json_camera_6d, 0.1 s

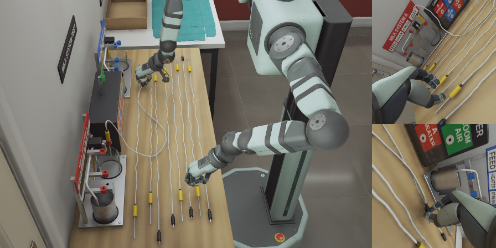R -182 -181 1681, -5 46 89, -100 1 -6, 0, tips 18 32 104, 13 50 105, 6 38 53, -9 32 49. L 40 181 1221, 0 74 67, 100 -4 4, 21, tips 13 -22 104, 20 -57 105, 5 -56 105, -9 -33 55. Base. Camera 1039, 1 -73 -68
{"right": {"position": [-0.182, -0.181, 1.681], "rotation": [0.039, 0.889, -0.457, -0.998, 0.014, -0.058], "gripper": 0.000, "thumb": [0.018, 0.032, 0.104], "index": [0.013, 0.050, 0.105], "middle": [0.006, 0.038, 0.053], "ring": [-0.009, 0.032, 0.049]}, "left": {"position": [0.040, 0.181, 1.221], "rotation": [-0.059, -0.671, 0.739, 0.998, -0.041, 0.042], "gripper": 0.021, "thumb": [0.013, -0.022, 0.104], "index": [0.020, -0.057, 0.105], "middle": [0.005, -0.056, 0.105], "ring": [-0.009, -0.033, 0.055]}, "base": [0.000, 0.000, 0.000]}

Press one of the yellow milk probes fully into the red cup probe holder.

{"right": {"position": [-0.182, -0.179, 1.682], "rotation": [0.039, 0.888, -0.457, -0.998, 0.013, -0.059], "gripper": 0.000, "thumb": [0.017, 0.041, 0.101], "index": [0.014, 0.042, 0.103], "middle": [0.006, 0.038, 0.053], "ring": [-0.009, 0.032, 0.049]}, "left": {"position": [0.040, 0.181, 1.221], "rotation": [-0.059, -0.671, 0.739, 0.998, -0.041, 0.042], "gripper": 0.022, "thumb": [0.013, -0.022, 0.104], "index": [0.020, -0.057, 0.105], "middle": [0.005, -0.056, 0.105], "ring": [-0.009, -0.033, 0.055]}, "base": [0.000, 0.000, 0.000]}
